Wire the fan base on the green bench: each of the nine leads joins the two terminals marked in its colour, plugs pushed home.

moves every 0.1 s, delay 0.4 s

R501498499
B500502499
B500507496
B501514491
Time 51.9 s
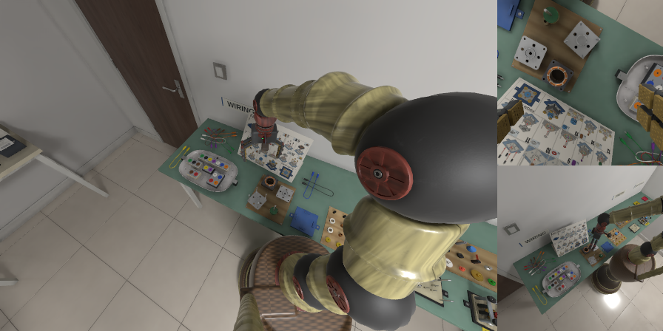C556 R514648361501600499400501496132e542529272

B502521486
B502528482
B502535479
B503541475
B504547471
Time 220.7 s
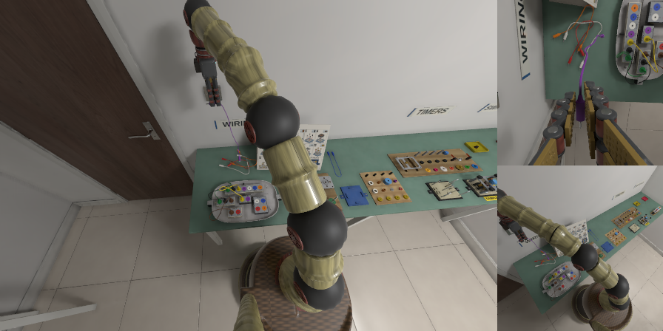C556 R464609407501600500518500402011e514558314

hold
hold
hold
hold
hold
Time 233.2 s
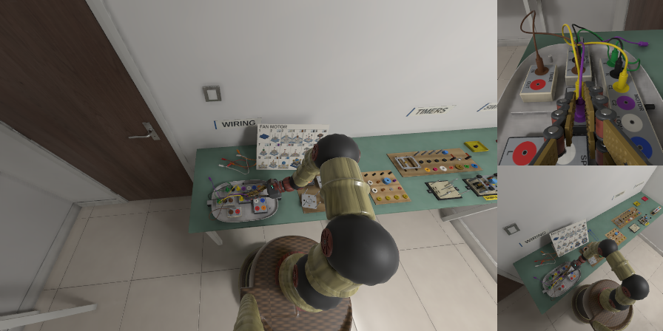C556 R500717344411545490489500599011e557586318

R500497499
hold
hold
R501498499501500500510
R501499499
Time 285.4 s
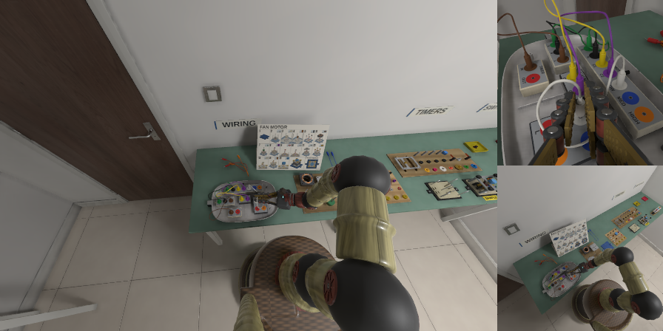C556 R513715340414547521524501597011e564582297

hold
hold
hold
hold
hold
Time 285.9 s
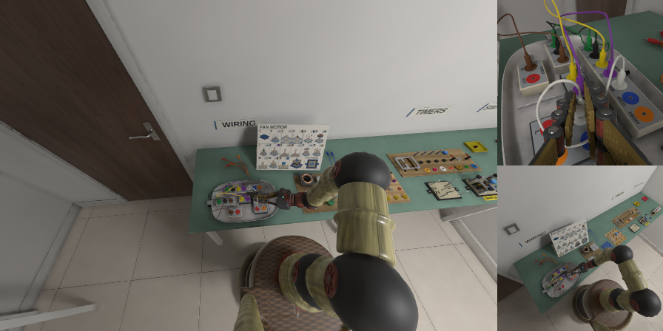C556 R513715339414547521524501597011e565581299

hold
R500504499
R500507499
R500510499
R500510499
R500509499500501498500
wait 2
R500503500
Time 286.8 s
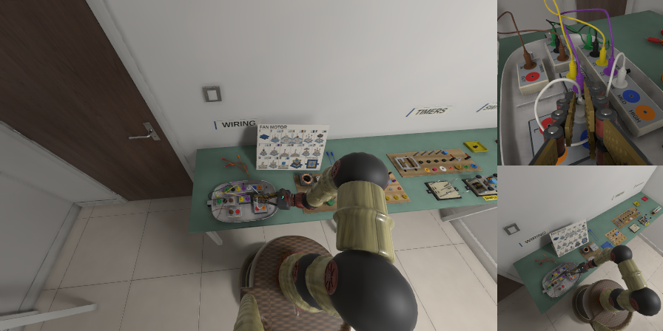C556 R513716340414546521524501597011e565583301

R500500500
R500498500
R500497500
R500496499
hold
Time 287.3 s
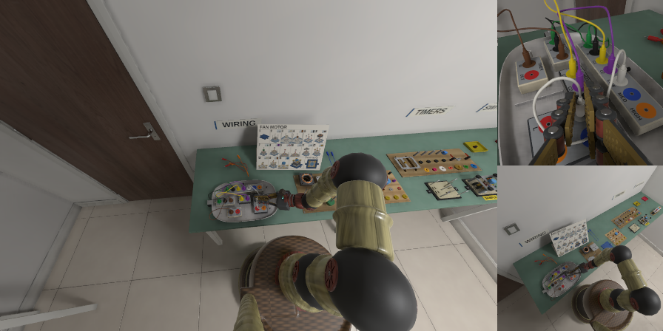C556 R513717340414546521524500597011e565584302

hold
R501497500500500501510
R501498500
hold
R501499499501500500500
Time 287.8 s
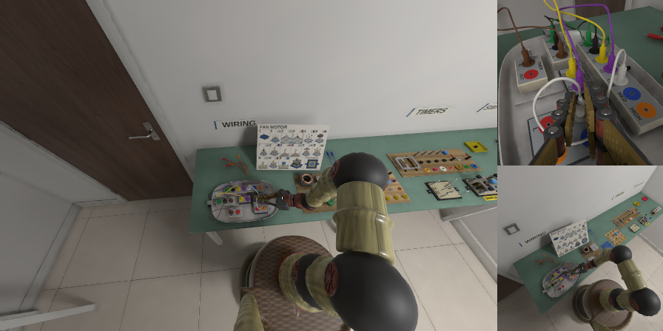C556 R513717339415548521525501597011e565582300

R501499499
hold
hold
R500497499
R500490499
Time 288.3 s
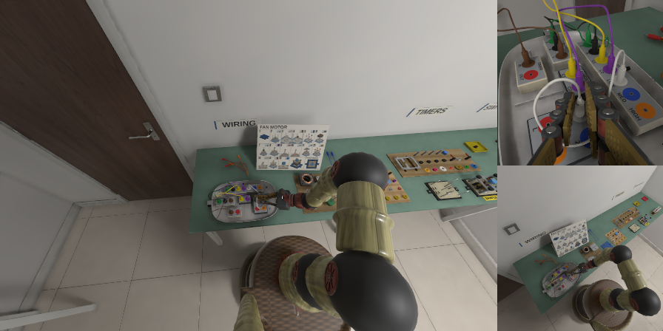C556 R513717340415548521524500597017e565583300

R500481499
R500471498500499500500
R501464499500496499500
R504461499499487496500
R507460500499477493500
R506459503499470490500
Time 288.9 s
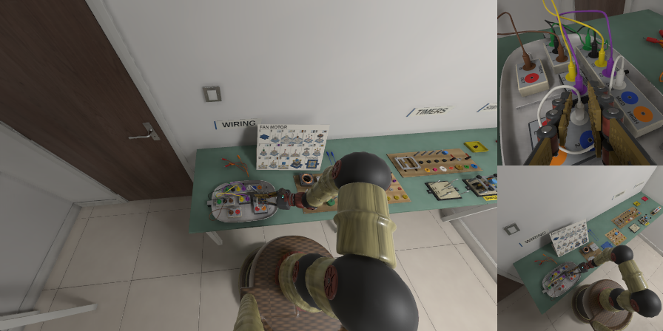C556 R513714339415548522525500597021e564580298

R503461507500466488500
R493467515502465488500
R485476522503466489500
R478483527504467490500
R474487530505468491500
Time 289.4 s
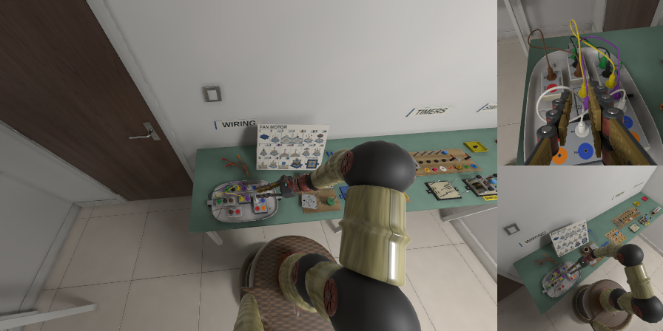C556 R515695340417556498497500600021e560564293

R471489533507467491500
R469490535509466492500
R468492536511465493500
R469494536512465494500
R470496536512465496500
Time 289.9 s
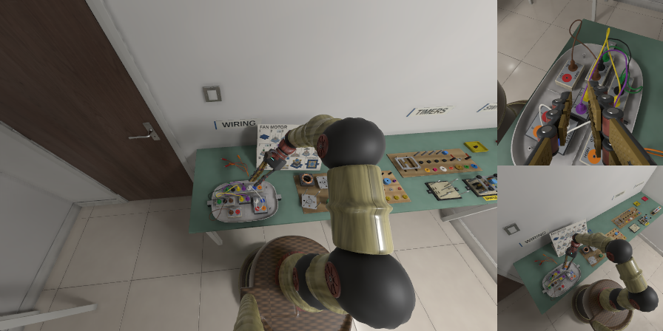C556 R507683351444572458441500580021e548561304

R470498536513465497500
R470499535513464499500
R470498535514464501500
R472498535514464502500
R473499536514464504500e475519508
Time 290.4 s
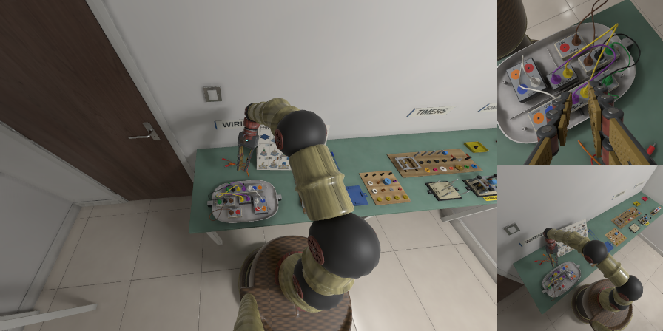C556 R491680371485585450404500529021e529568317

R473500536513464506500
R474503536512464507500
R474503537511464508500
R475506536510465509500
R477506533508468510500
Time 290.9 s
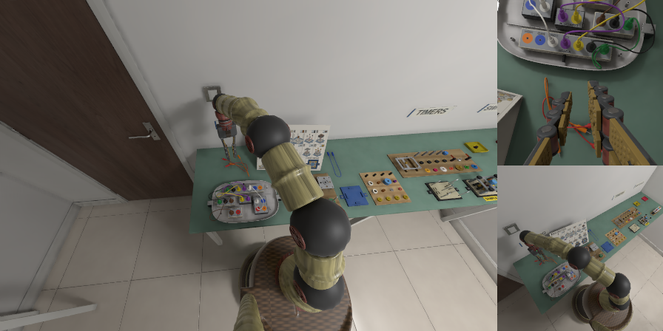C556 R476680390511595471407500464021e513575321

R481506529507472510500
R486506523505478508500
R491506517503484506500
R496509509502491504500
R500510502
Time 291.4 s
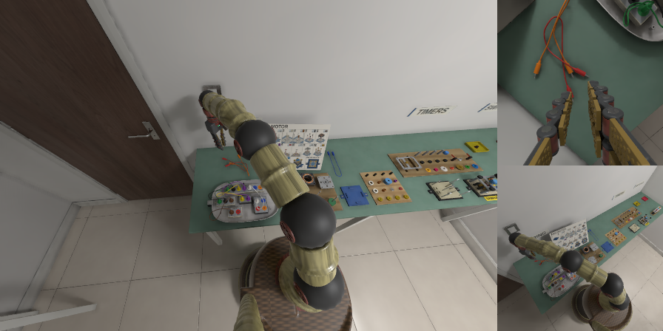C556 R461682408508599494446499416021e506582325

R502506498
R502501498
hold
hold
hold
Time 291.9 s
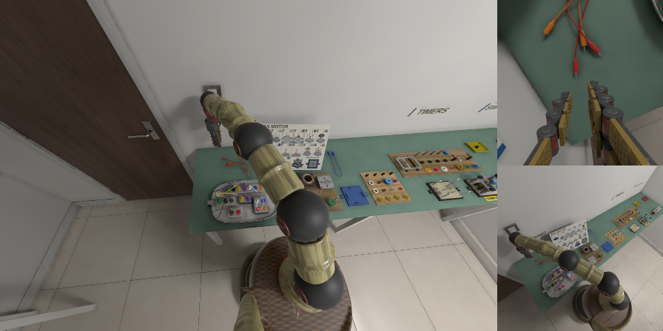C556 R456687416500600499468499405021e505587328

hold
hold
R502497498
hold
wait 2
R502505499
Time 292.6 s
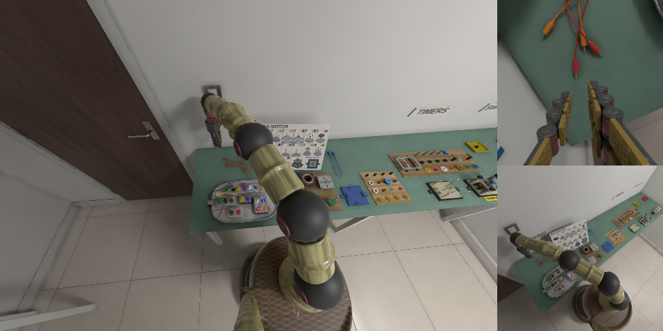C556 R456688416500600500468500405021e505587328

R504513499
R508527499
R510537499
R511546499
R511549499501501500500
R511547499
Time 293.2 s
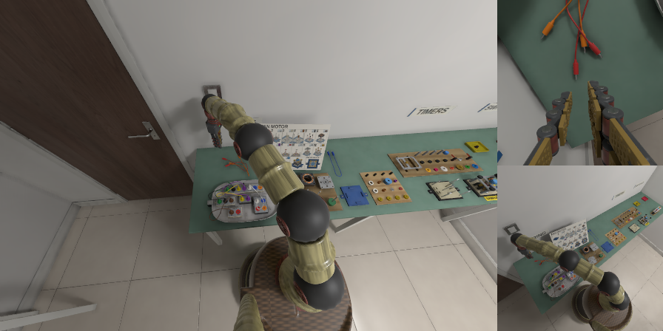C556 R456691416500600499468499405021e505588328

R509541499
R506532498
R503525498
R501516499
R501511499
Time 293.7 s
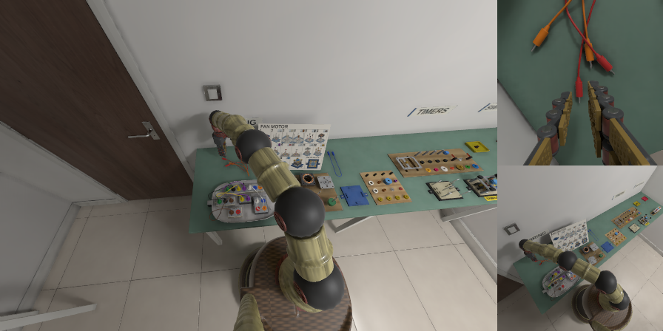C556 R461714416500600499467500406021e506598332

R501504499
hold
Re499514502
hold
hold
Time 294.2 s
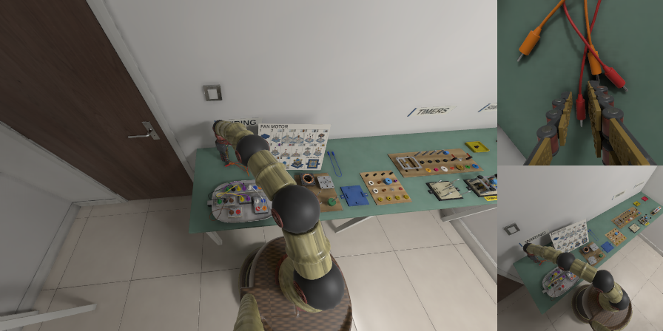C556 R463728416500600500467500406021e505605334

hold
R501498499500500500489
hold
hold
hold
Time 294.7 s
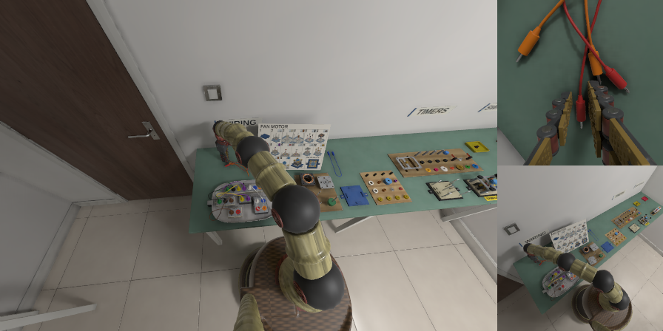C556 R463728416500600500467500406021e505606334

hold
hold
hold
hold
hold
hold
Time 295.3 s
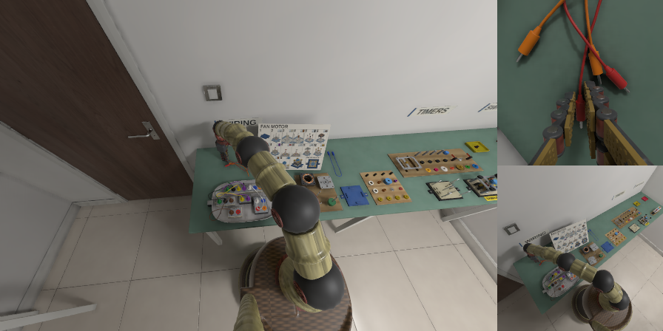C556 R463728416500600500467500406011e505606334

R501496499
R501491499
R501485499
R501477498
R501475498
R501479498
R501487499
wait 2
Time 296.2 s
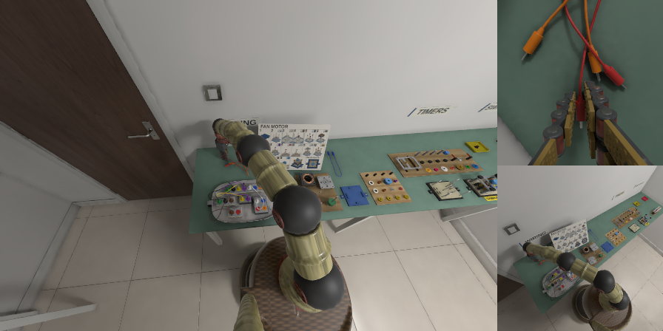C556 R463723416500600500467500406011e506603333

hold
R501497498
R501495498
R502488498
R502478498
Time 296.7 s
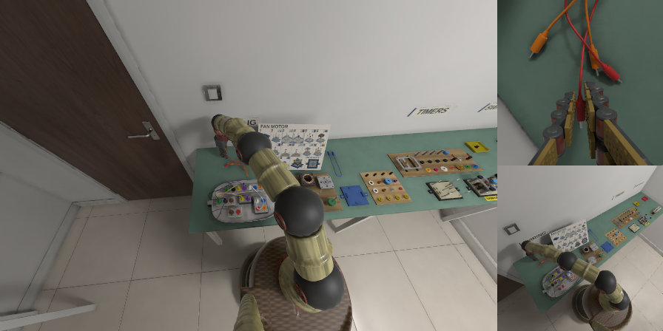C556 R462718416500600500467500406011e506600332

R502464497
R503455495500499500500
R505448493500497500500
R507445491500496500500
R508443490500495500500
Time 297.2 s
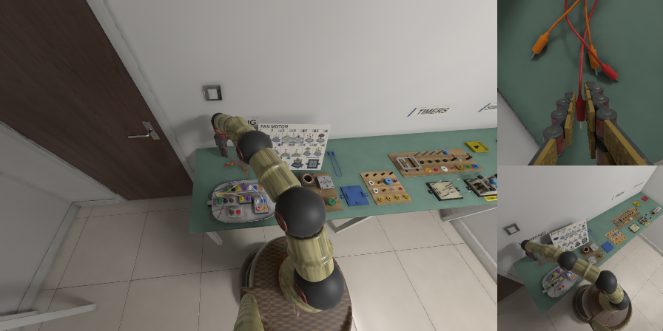C556 R463714416500600500467500406011e507597331

R509443489500494500500
R509442489499493500500
R508442489499492500500
R508442490499492500500
R508443490500492500500
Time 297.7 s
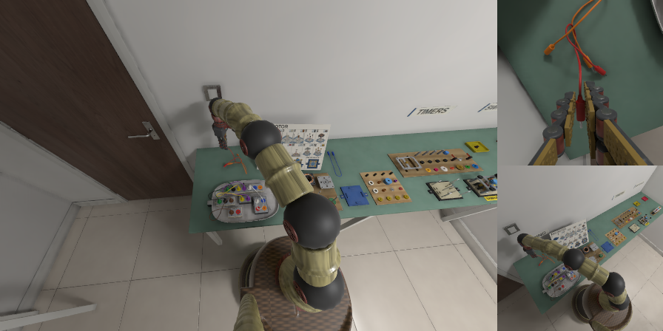C556 R465689413500600501472501404011e511580324

R507441491500492500500
R507442491499492499500
R507442492499492499500
R507443493500491500500
R507442493500491500500
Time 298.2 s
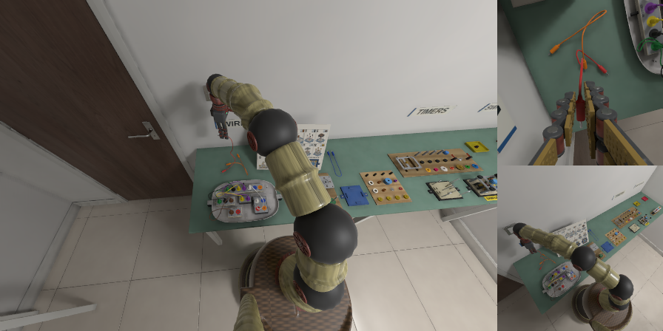C556 R468660408499600501485501401011e516565315

R506444492499492500500
R505451493499493500500
R505461494500494500500
R504473496500496500500
R503483497500497500500
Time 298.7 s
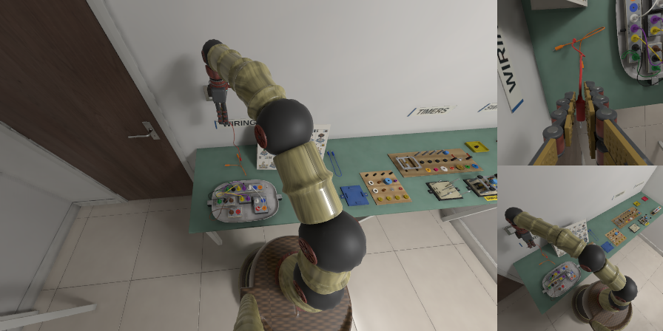C556 R471630405499600501501501400011e519555309

R502493498
hold
hold
hold
hold
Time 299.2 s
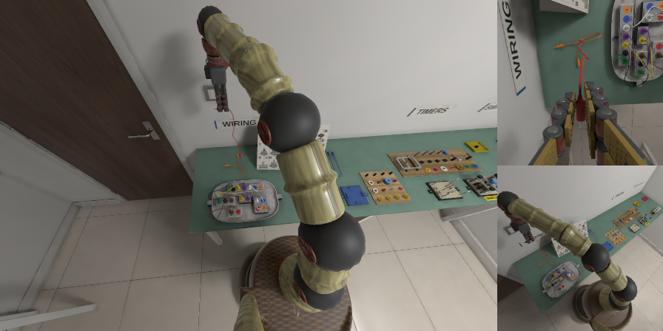C556 R473613403499600500510500401011e520552308

hold
hold
hold
hold
hold
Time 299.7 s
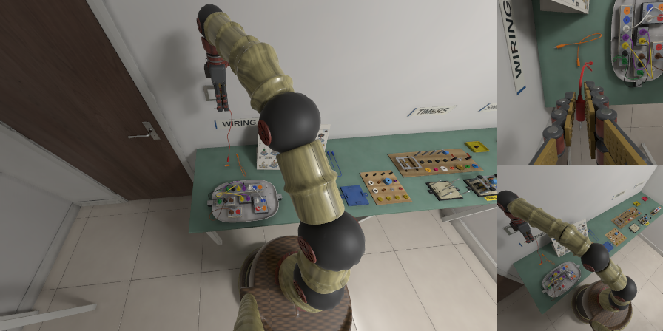C556 R473612403499600500511500401011e520552308

hold
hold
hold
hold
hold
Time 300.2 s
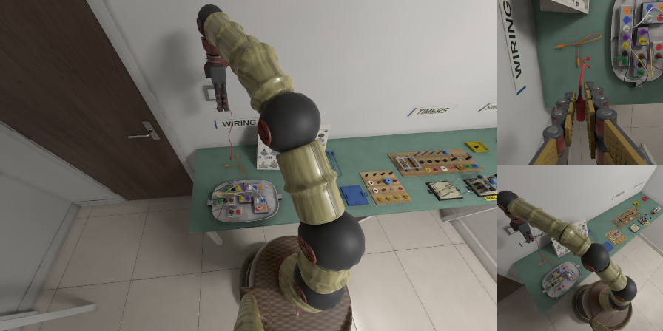C556 R473613403499600500511500401011e520552308

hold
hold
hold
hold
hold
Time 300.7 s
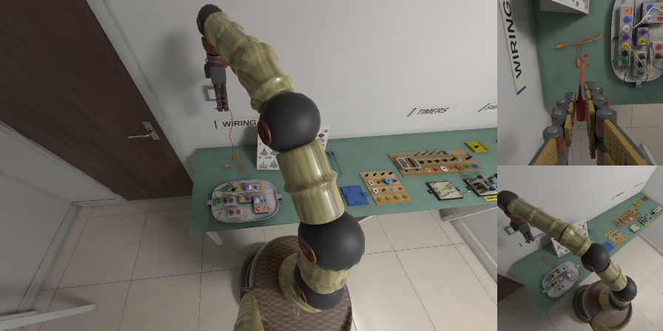C556 R473613403499600500511500401011e520552308

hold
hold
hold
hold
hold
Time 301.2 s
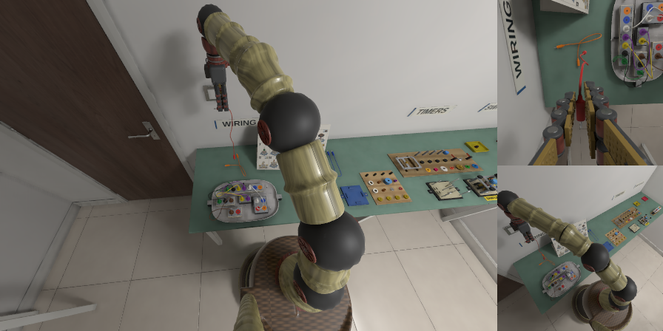C556 R473613403499600500511500401011e520552308

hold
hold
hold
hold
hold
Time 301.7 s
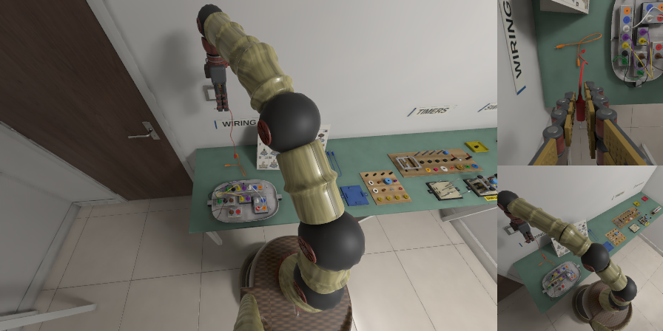C556 R473613403499600500511500401011e520552308

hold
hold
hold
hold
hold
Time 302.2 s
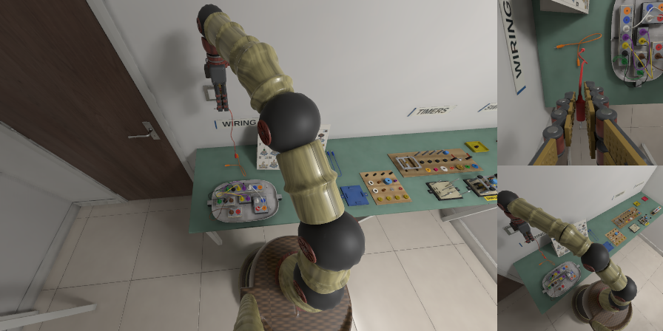C556 R473613403499600500511500401011e520552308

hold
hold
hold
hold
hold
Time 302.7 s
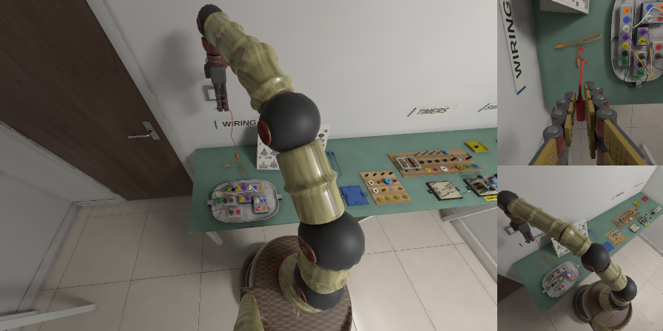C556 R473613403499600500511500401011e520552308

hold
R505498496500500499500
R509497492
R516497485
R522497480
R527497476
R530497475
